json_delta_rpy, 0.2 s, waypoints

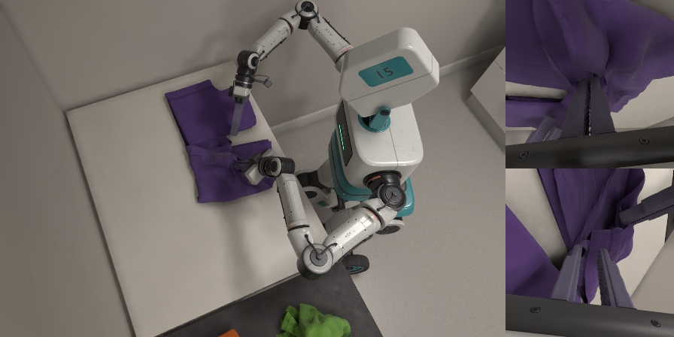R 495 -114 880, 21 71 -67, 19 65 74, 23. L 482 15 861, 47 -44 -77, 69 72 0, 3. Base. Camera 560 737 2243, -8 -45 -89, -100 6 6

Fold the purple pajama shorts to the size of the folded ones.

{"right": {"position": {"x": 8.7, "y": 0.8, "z": -2.1}, "rotation": {"roll": 1.0, "pitch": -0.3, "yaw": 5.4}}, "left": {"grip": 0.01}}
